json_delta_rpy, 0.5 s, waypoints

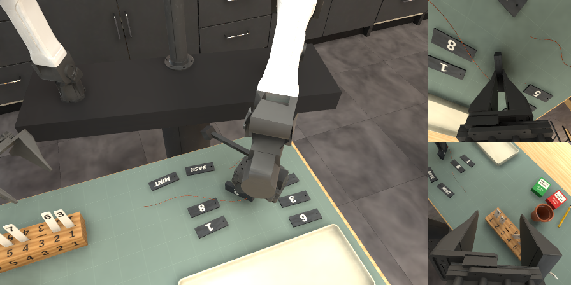R 437 -292 178, 44 58 -69, 82 -56 6, 75. L 410 95 30, -2 -1 -100, -77 64 0, 11. Camera 812 -21 666, -65 10 -76, 15 99 0

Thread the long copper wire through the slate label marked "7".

{"right": {"position": {"x": 0.1, "y": 0.2, "z": 0.0}}, "left": {"position": {"x": -1.9, "y": 0.9, "z": -6.6}, "rotation": {"roll": 0.1, "pitch": 0.6, "yaw": 0.0}, "grip": 0.34}}
